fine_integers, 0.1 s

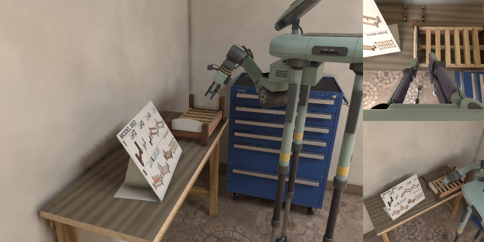R 500 165 262, 50 12 -86, 22 -97 0, 23. Base. Camera -152 1391 660, 52 -77 -36, -83 -55 -2
50039,16464,26182,-29528,-3359,-8132,2315,0,0,0

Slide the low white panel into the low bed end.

done
